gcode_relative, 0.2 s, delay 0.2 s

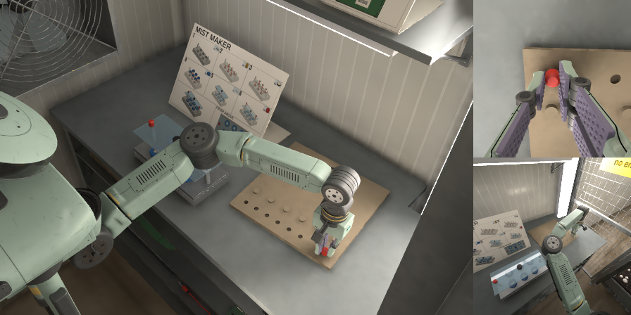R 684 -390 38, 0 0 -100, -13 99 0, 16. Camera 33 -721 1074, 49 50 -71, 71 -70 0

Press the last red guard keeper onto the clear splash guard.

G91 G1 X-2.2 Y14.8 Z34.9 A0.0 B0.0 C0.0 S7.8
